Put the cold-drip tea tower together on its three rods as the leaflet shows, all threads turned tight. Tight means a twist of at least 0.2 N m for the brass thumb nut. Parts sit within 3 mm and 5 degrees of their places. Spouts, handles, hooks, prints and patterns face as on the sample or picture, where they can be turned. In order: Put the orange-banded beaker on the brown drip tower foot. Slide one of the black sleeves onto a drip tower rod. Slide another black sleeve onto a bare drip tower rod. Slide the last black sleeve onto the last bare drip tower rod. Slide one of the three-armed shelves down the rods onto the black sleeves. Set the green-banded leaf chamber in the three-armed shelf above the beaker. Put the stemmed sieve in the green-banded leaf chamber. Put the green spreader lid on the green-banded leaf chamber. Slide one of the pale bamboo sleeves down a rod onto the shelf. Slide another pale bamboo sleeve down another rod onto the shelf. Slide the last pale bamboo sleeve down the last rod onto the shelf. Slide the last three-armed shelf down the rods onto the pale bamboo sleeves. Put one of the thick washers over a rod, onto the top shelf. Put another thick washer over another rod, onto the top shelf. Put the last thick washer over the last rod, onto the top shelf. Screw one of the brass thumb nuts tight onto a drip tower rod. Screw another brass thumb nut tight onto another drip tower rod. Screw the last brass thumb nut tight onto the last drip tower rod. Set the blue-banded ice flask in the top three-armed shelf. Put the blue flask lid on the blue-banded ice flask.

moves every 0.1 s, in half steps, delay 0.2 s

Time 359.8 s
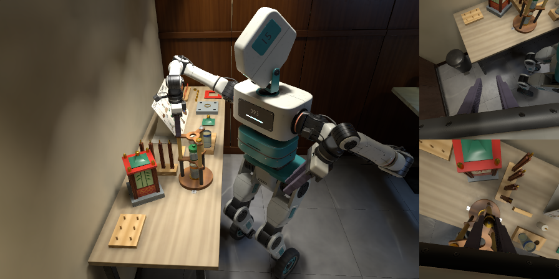C534 R455695544498600500493500600025e455636619 L560677429453587516532500595036e650660440

hold
R498500502500524500500
R498500502500542500500
R498500502502530500500
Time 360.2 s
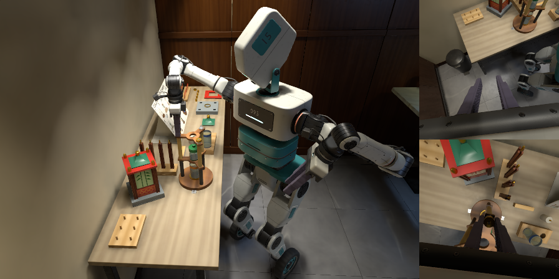C534 R455695544498600500505500600025e455636619 L560677429453587516532500595036e650660440

hold
hold
R498500502500500500510
hold
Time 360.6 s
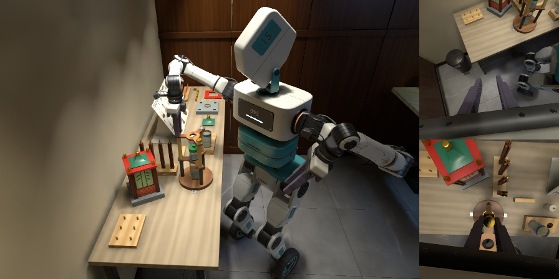C534 R455695544498600501517500598025e455635618 L560677429453587516532500595036e650660440

hold
hold
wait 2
R500500500500454500500e502498500
R500500500500408500500
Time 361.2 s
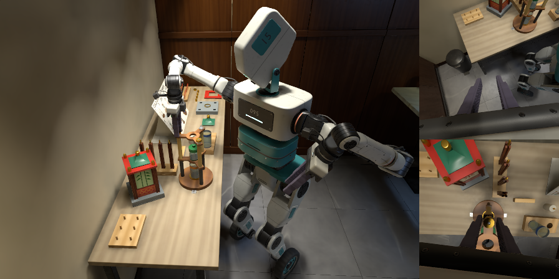C534 R455695544498600501517500598035e455635619 L560677429453587516532500595036e650660440

R502500498500392500500
R500500500500390500500
R500500500500390500500e497510504
R500500498500398500500
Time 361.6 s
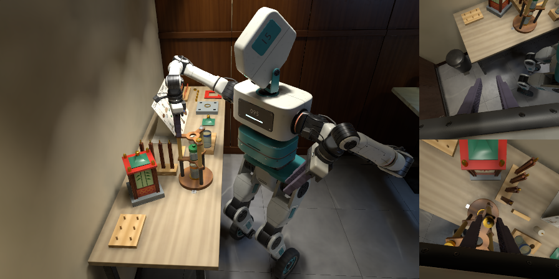C534 R455695544498600500455499589035e454638619 L560677429453587516532500595036e650660440

R500500498500436500500
R500500500500476500500
hold
R500500500500500500483
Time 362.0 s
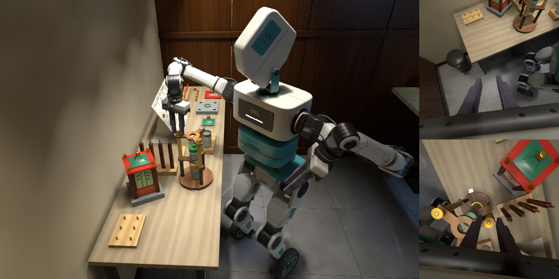C534 R455695544499600499412499548035e454639619 L560677429453587516532500595036e650660440

R500500500
hold
hold
hold
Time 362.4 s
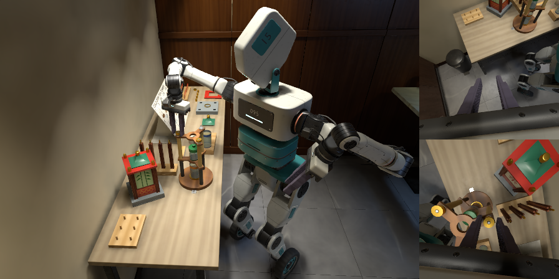C534 R455695544499600499412500547026e454639619 L560677429453587516532500595036e650660440

hold
R500500500500502500492
hold
hold
R500500502500528500500
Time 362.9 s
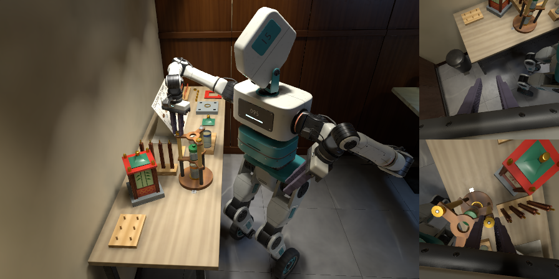C534 R455695544499600499412500548025e454639619 L560677429453587516532500595036e650660440

R500500502500556500500
R500500502500564500500
R500500502500560500500e504488499
R500500502500558500500
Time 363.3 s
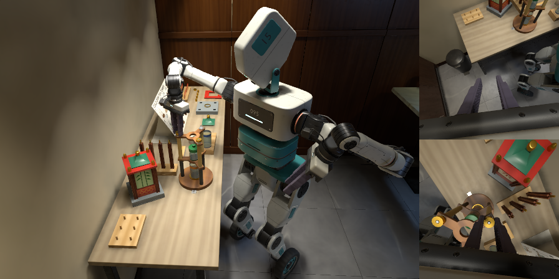C534 R455695544498600499432500574025e454638619 L560677429453587516532500595036e650660440

R500500502500558500500
R500500502500558500500
R500500502502558500500
R500500502502558500500
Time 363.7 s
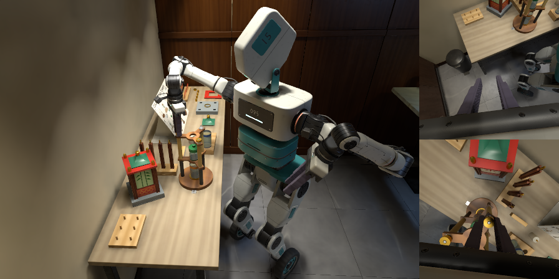C534 R455695544498600499470500595025e455637619 L560677429453587516532500595036e650660440

R500500502500552500504e506488501
R500500502500532500500
R500500502502512500500
hold
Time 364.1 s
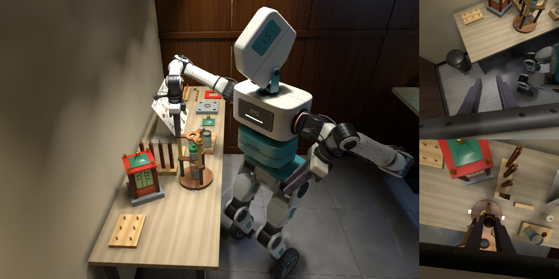C534 R455695544498600500505500600024e455635619 L560677429453587516532500595036e650661440

hold
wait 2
R500500502500522500500
R500500502500544500500
R500500502500552500500
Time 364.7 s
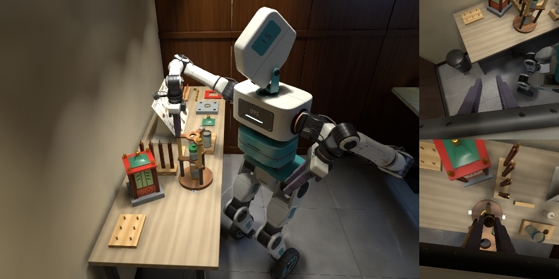C534 R455695544498600501507500600024e455635619 L560677429453587516532500595036e650661440

R498500502502550500500
R498500502502532500500
R500500502500514500500
hold
